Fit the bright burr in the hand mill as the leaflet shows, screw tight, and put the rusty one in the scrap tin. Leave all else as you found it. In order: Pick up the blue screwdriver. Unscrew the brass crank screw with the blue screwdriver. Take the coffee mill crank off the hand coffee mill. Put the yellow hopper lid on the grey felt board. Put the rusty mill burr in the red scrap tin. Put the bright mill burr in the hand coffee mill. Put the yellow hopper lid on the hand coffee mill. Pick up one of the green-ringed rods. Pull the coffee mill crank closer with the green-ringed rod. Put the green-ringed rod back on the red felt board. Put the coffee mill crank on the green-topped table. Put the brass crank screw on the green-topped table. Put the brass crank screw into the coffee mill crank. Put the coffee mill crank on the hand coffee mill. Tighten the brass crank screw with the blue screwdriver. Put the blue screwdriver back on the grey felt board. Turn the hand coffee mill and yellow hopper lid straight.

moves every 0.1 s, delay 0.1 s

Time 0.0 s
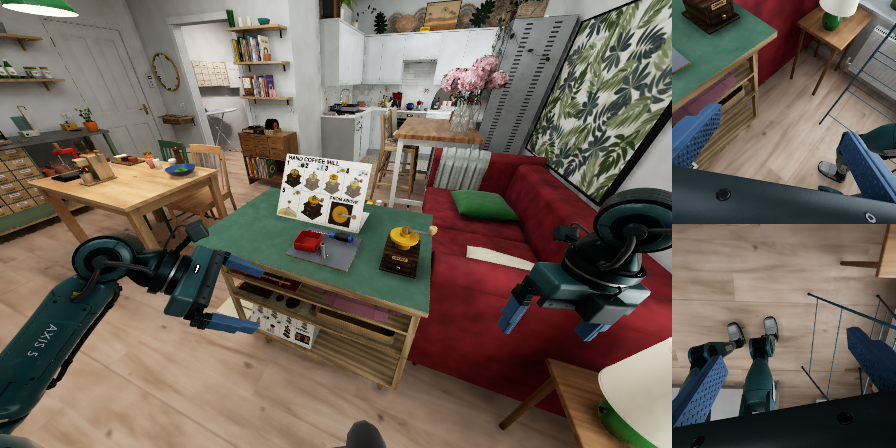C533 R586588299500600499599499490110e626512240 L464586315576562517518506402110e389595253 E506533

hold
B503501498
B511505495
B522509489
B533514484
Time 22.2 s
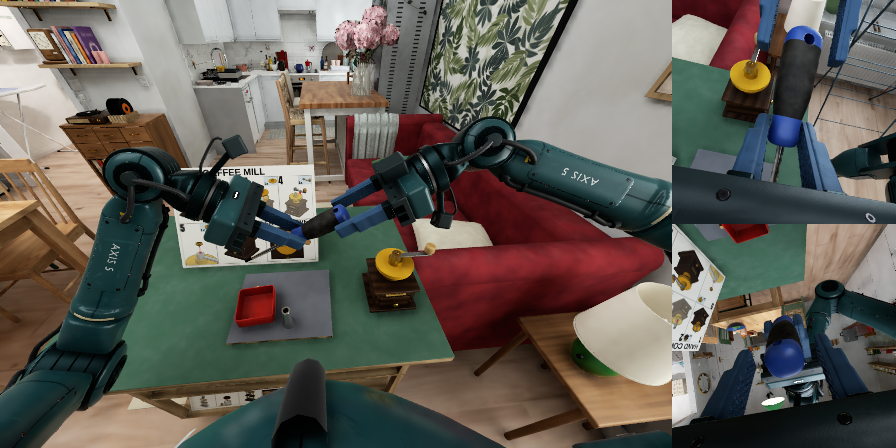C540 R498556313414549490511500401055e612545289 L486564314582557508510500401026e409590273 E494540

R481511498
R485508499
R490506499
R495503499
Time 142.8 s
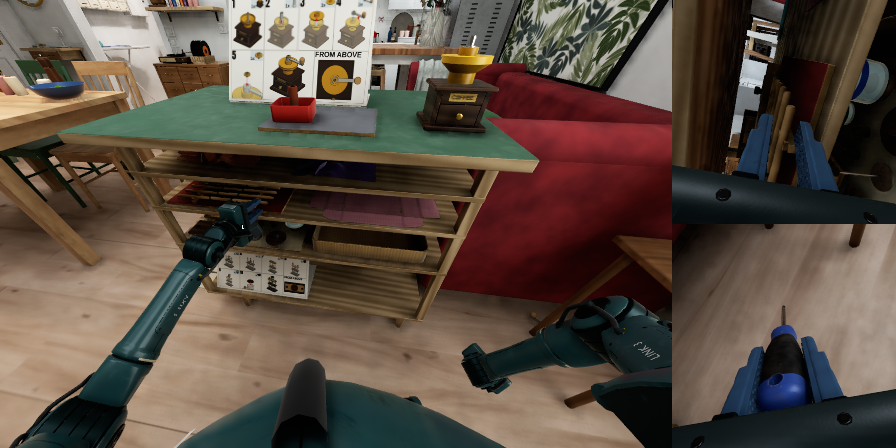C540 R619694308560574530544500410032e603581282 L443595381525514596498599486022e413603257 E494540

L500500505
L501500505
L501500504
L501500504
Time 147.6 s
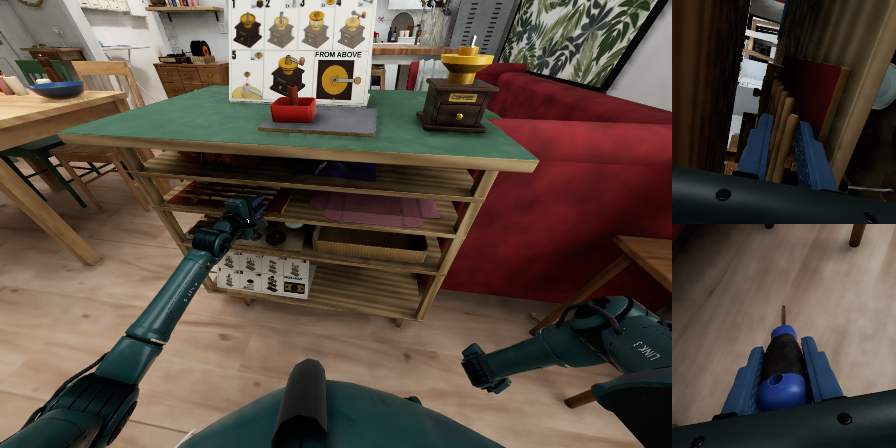C540 R619694308560574530544500410032e603581282 L444596387525514596498599486022e414600263 E494540

hold
L500500501
L500500501
L500500502
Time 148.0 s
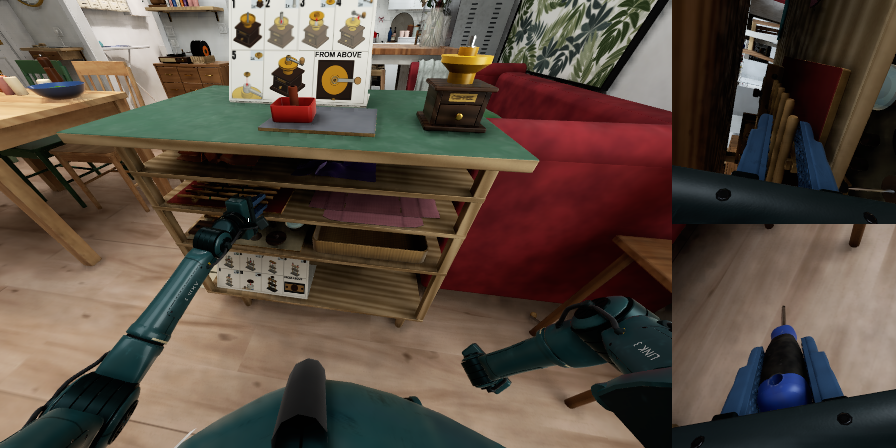C540 R619694308560574530544500410032e603581282 L445596388525514596498599486022e414600263 E494540

hold
L500500502
hold
L501500502
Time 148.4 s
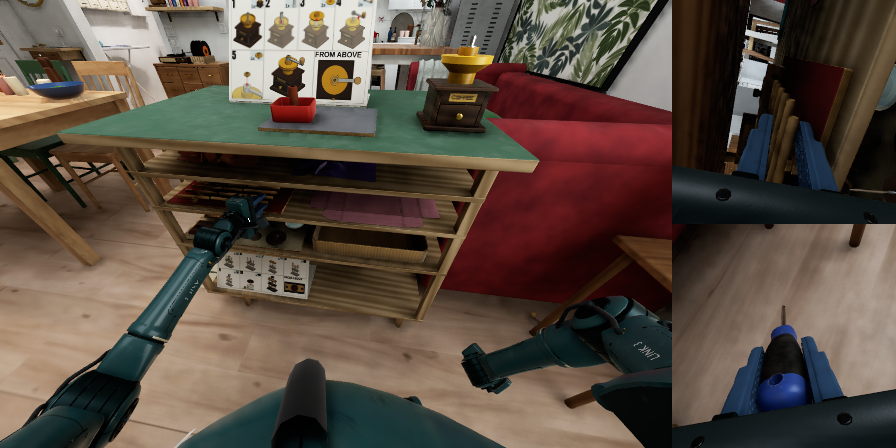C540 R619694308560574530544500410032e603581282 L445596389525514596498599486022e415600264 E494540

hold
L500500500
hold
hold
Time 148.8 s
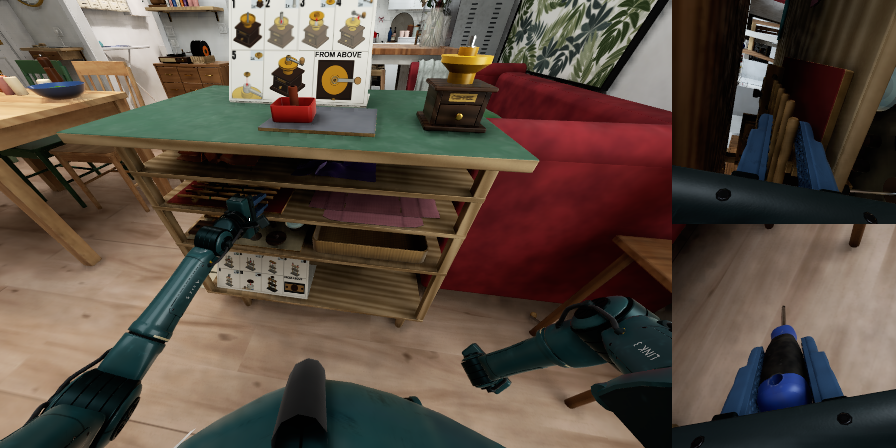C540 R619694308560574530544500410032e603581282 L445596389525514596498599486022e415600264 E494540

hold
hold
hold
hold
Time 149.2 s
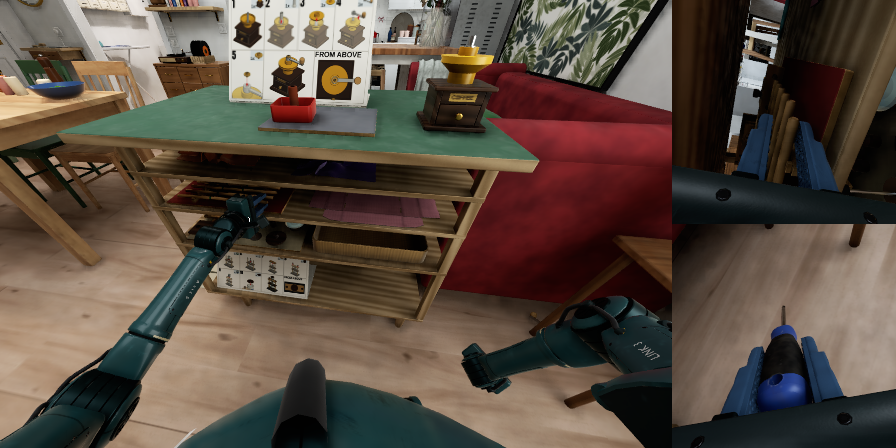C540 R619694308560574530544500410032e603581282 L445596389525514596498599486022e415600264 E494540

hold
L500499500
hold
hold
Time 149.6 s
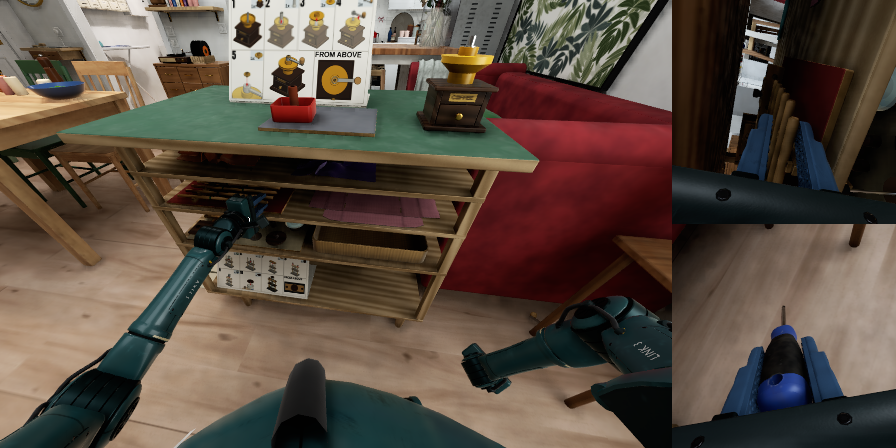C540 R619694308560574530544500410032e603581282 L445595389525514596498599486022e415600264 E494540

L500499501
hold
L501500502
hold
L500500501
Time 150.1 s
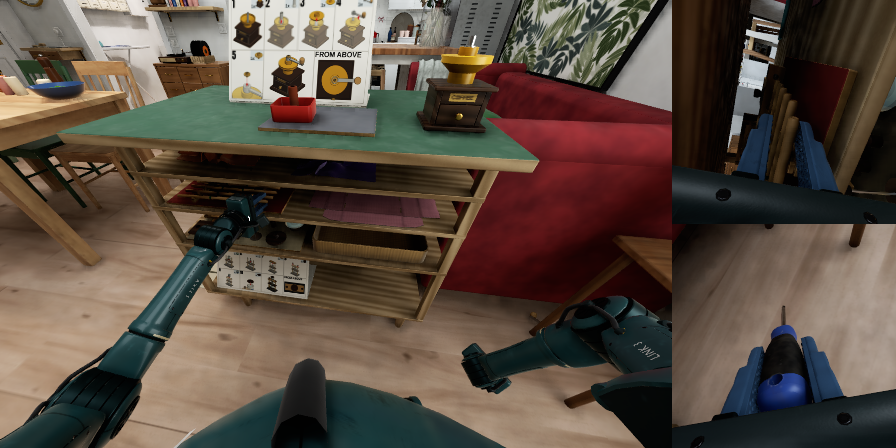C540 R619694308560574530544500410032e603581282 L445595389525514596498599486022e415599264 E494540

L500500501
hold
hold
hold
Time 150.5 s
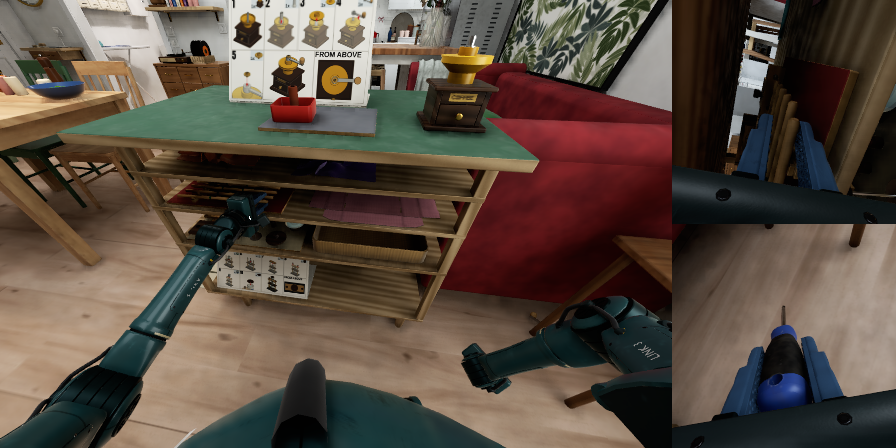C540 R619694308560574530544500410032e603581282 L445595390525514596498599486022e415599265 E494540

hold
hold
L500500500500500500496
hold
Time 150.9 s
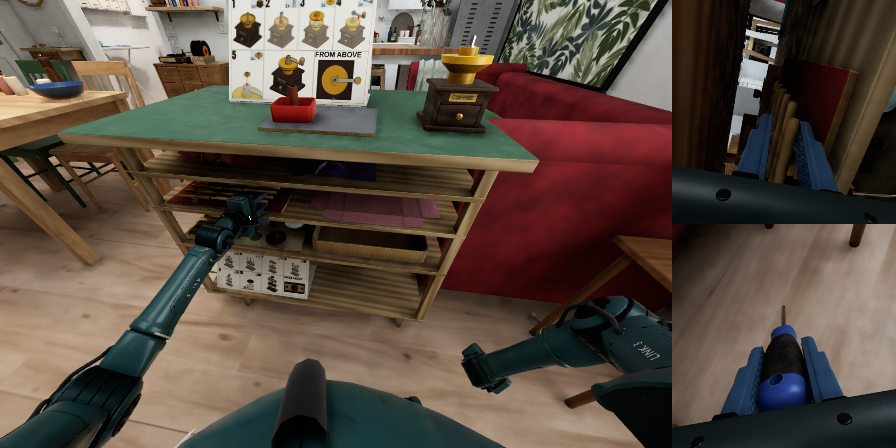C540 R619694308560574530544500410032e603581282 L445595390525514596498599486022e415599265 E494540

L500501500
hold
L500502500
L500502500500500500497
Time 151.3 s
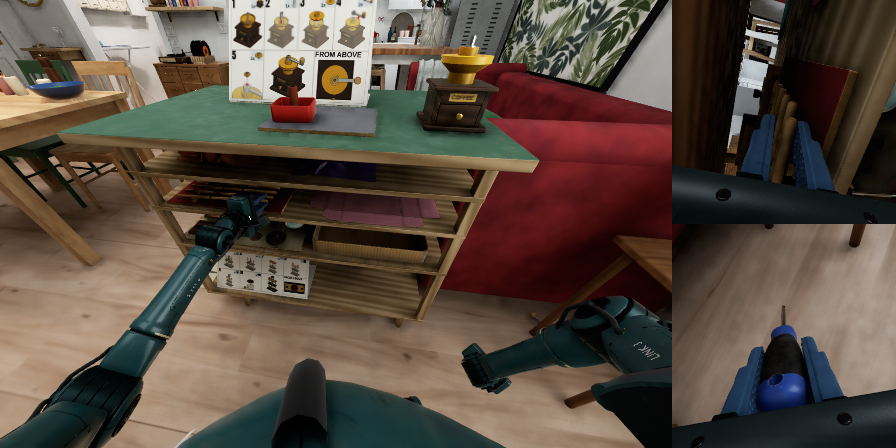C540 R619694308560574530544500410032e603581282 L445595390525514596498599486018e415599265 E494540

hold
hold
L500501500
L500501500500500500485
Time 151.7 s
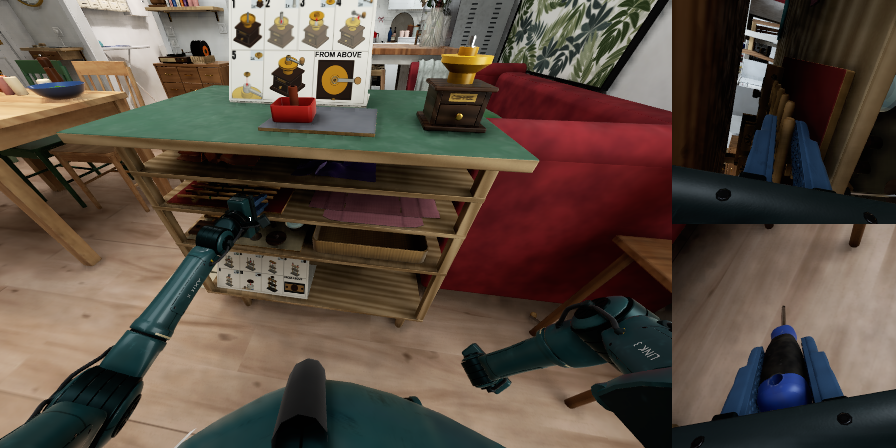C540 R619694308560574530544500410032e603581282 L445596390525514596498599486015e415599264 E494540

L500501500
hold
hold
hold
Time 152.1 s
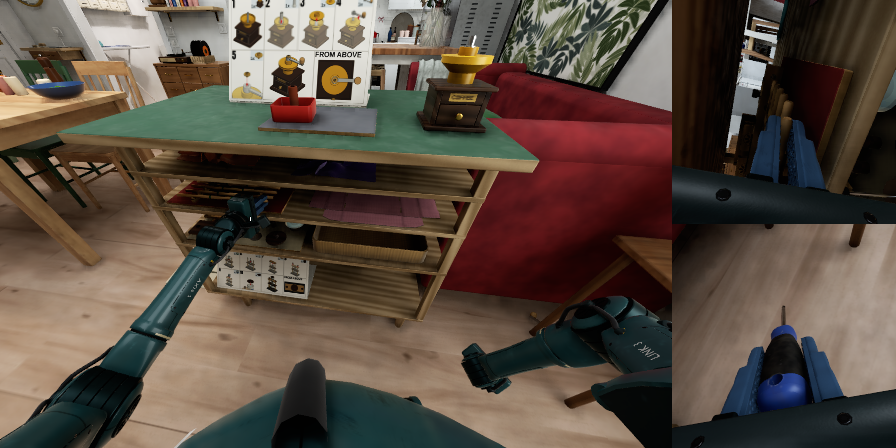C540 R619694308560574530544500410032e603581282 L445596390525514596498599486008e415599264 E494540

hold
L500498500
L500496500
L500493500
L500491500
L499490498
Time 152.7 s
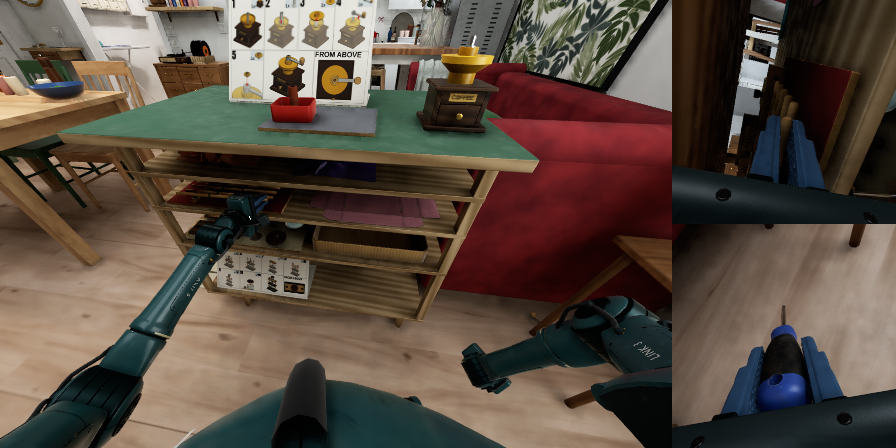C540 R619694308560574530544500410032e603581282 L445594390525514596498599486008e415599265 E494540

L499490495
L498493489
L497496483
L496499479
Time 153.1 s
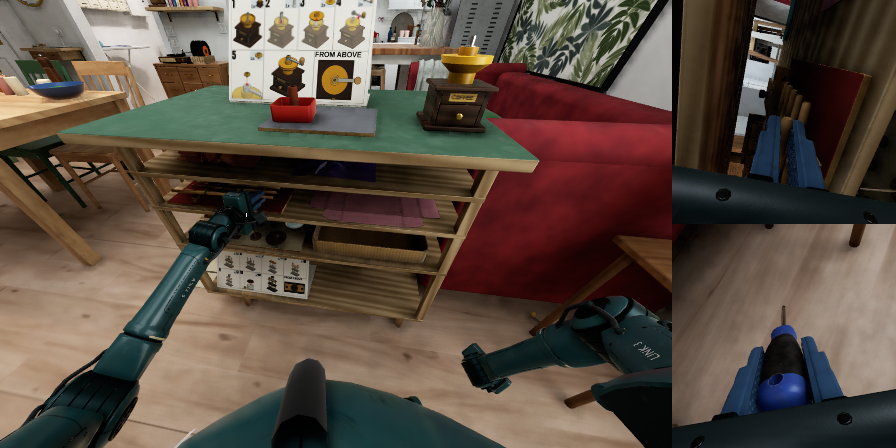C540 R619694308560574530544500410032e603581282 L444591385524514596498599486008e414601261 E494540

L497499477
L497499476
L496499476
L496500476
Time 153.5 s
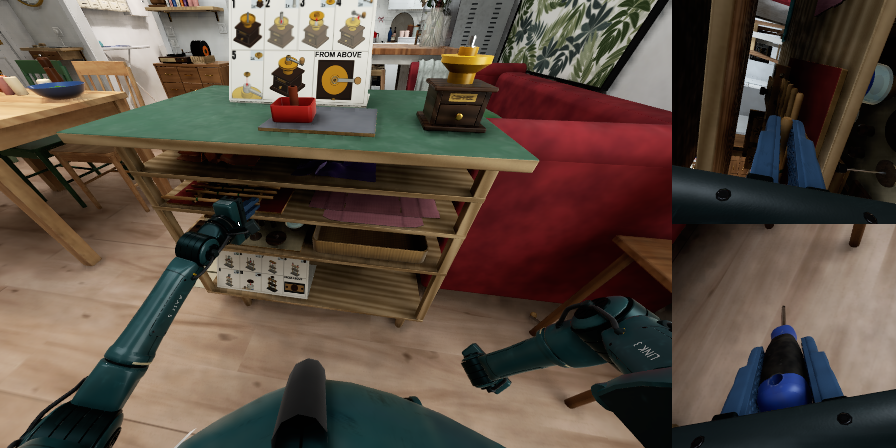C540 R619694308560574530544500410032e603581282 L443590375524514596498599486008e411604253 E494540

L496500476
L497500477
L497500479e500506480
L498500484e504507485
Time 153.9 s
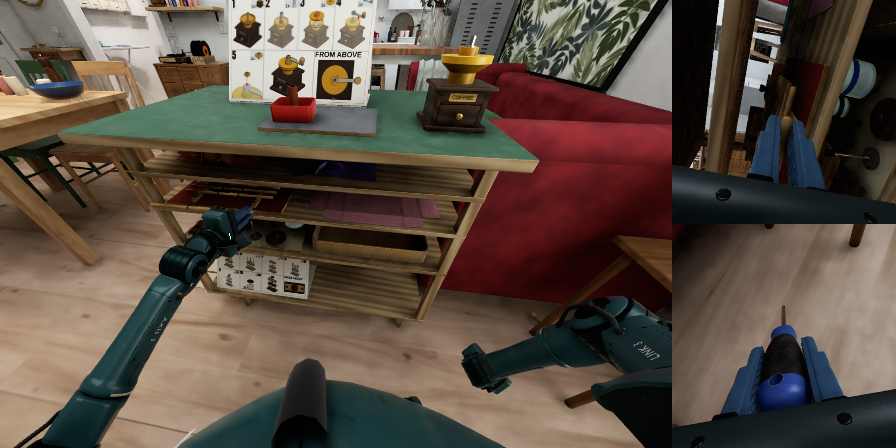C540 R619694308560574530544500410032e603581282 L441590365525514596498599486008e409607244 E494540

L498500489e505506490
L499500495
hold
hold
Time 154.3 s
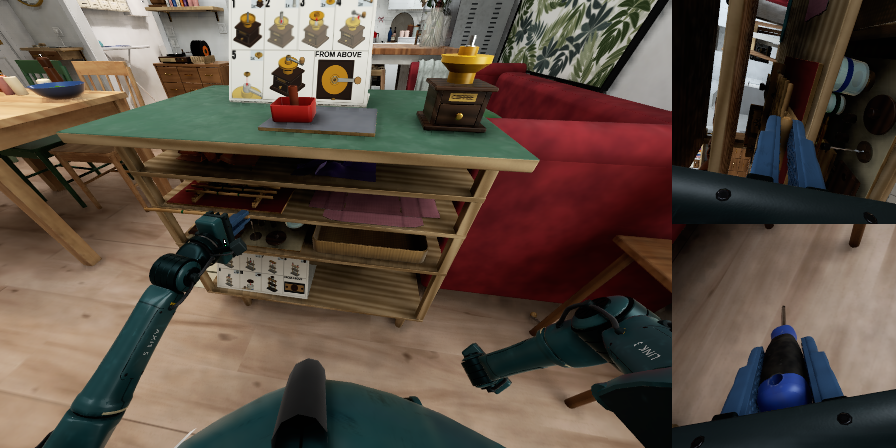C540 R619694308560574530544500410032e603581282 L441590363525514596498599486008e410608241 E494540

hold
L500498495501500500500
L499495489502500500500
L497492481503501500500
L496489474504502499500e493501475
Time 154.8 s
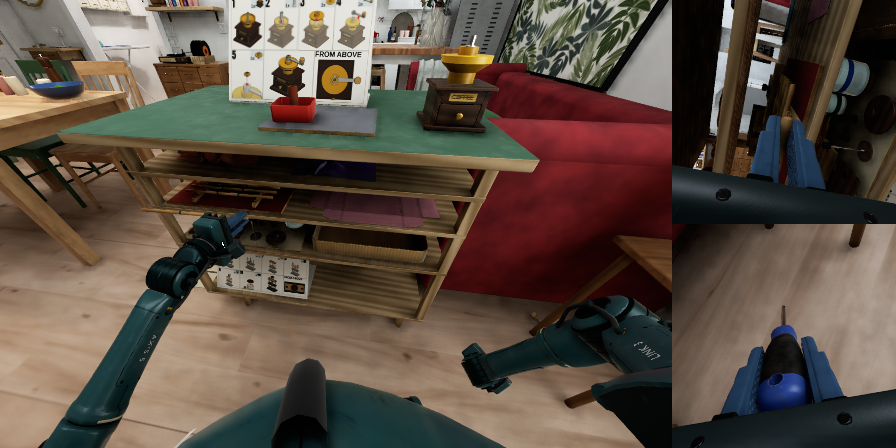C540 R619694308560574530544500410032e603581282 L440588358525512596498599488008e409608237 E494540

L495486467505502499500e496502469
L495484465506502499500e494500466
L495482466506502500500e489496468
L495480469505502500500e487493473
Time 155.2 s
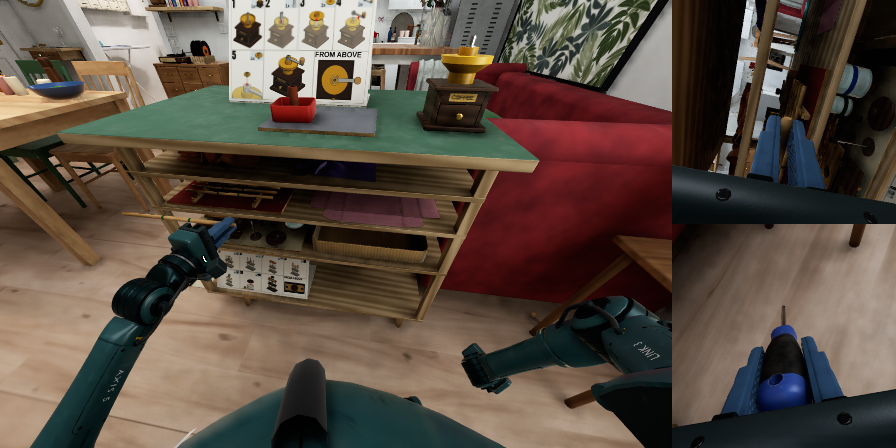C540 R619694308560574530544500410032e603581282 L438582344528504596499600496008e406608224 E494540

L497473477504502500500e486492485
L499467485503502499500
L500460493501503500500
L500456498500503500500
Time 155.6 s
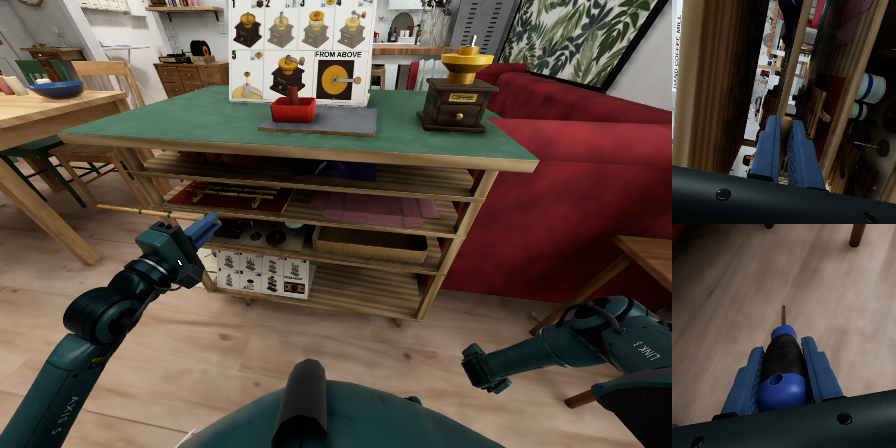C540 R619694308560574530544500410032e603581282 L438568337531500595500600500008e400605222 E494540

L501454501500503500500
L501455501501503500500
L501455500501503500500
L501454500500503500500
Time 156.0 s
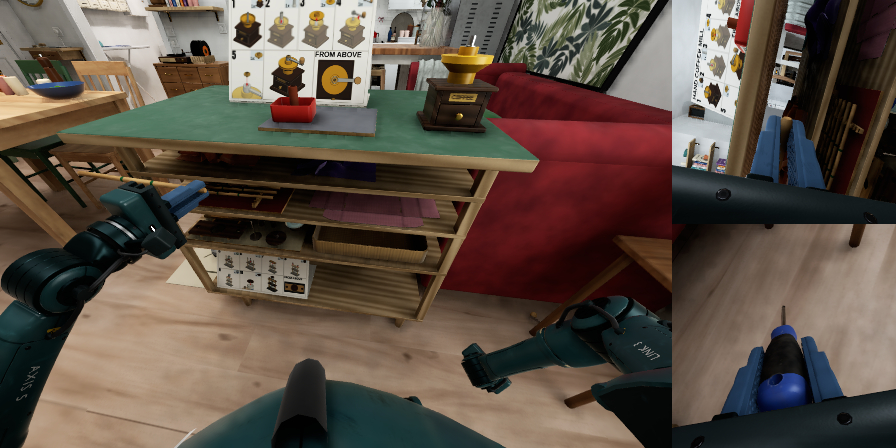C540 R619694308560574530544500410032e603581282 L438549337535500594500600500008e394599235 E494540

L501454501500503500500
L501456501500504500500
L501461501500505500500
L500467502500507501500
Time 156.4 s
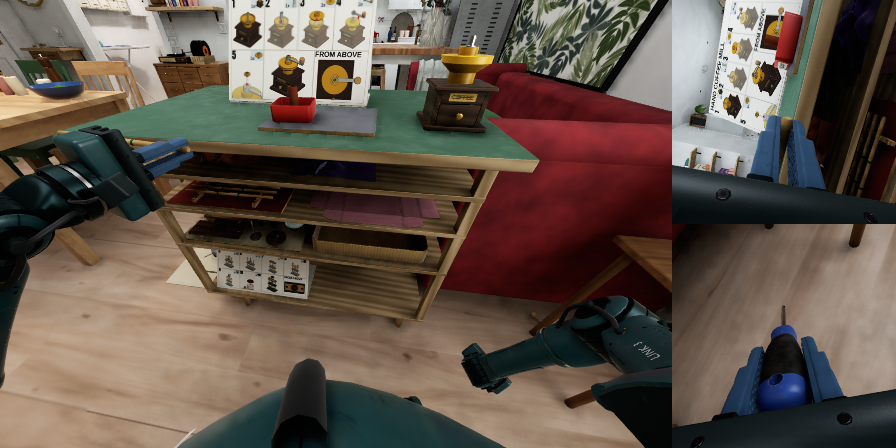C540 R619694308560574530544500410032e603581282 L438531337540500592500600500008e387588248 E494540

L499479504501511501500
L497489505500515500500
L496495505500517499500e494491501
L495498505500518500500e499496505
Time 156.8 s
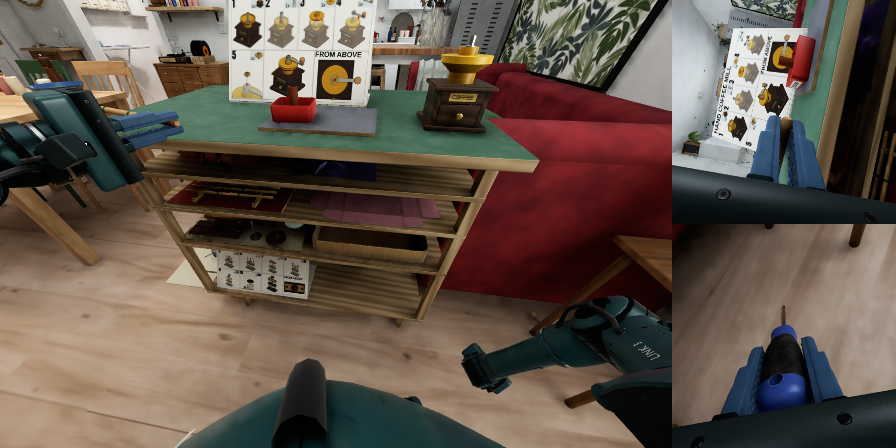C540 R619694308560574530544500410032e603581282 L437525339557501582500600500008e383581250 E494540

L495501505501518500500e504498510
L495500505501519500500
L496500505500519500500
L496501504500519500500
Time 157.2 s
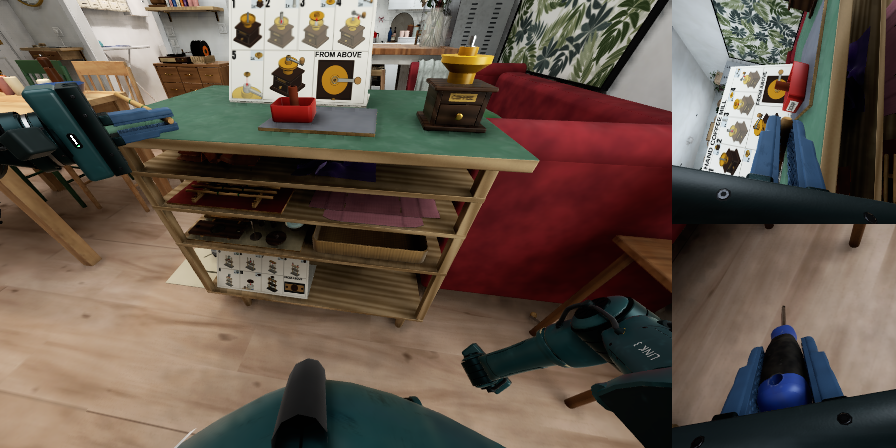C540 R619694308560574530544500410032e603581282 L435525342578500563500600500008e385580256 E494540

L495501504500518500500
L494501504500518500500
L494500504500518500500
L494501504500518500500
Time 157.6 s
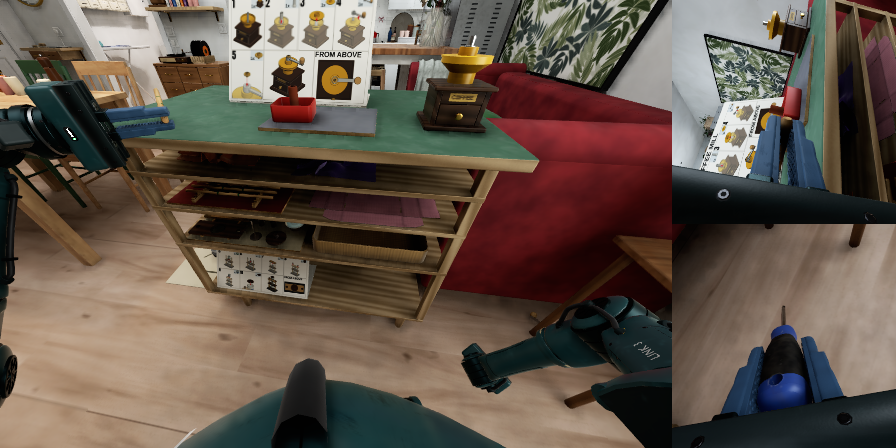C540 R619694308560574530544500410032e603581282 L433525343592500540500600500008e389576266 E494540

L494502504500517501500
L495505503500515501500
L496510502500511500500
L498515502500506500500
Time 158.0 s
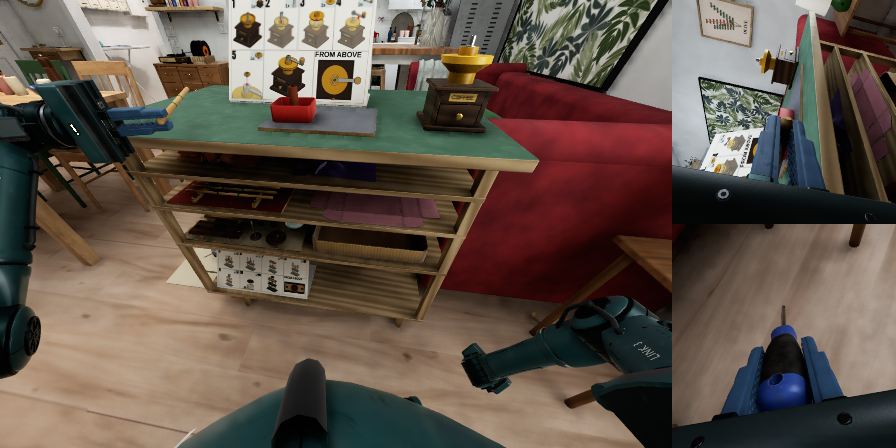C540 R619694308560574530544500410032e603581282 L430527344598500519500600500008e392570274 E494540

L499517501
L500518500500501500500
L499514500
L500509501
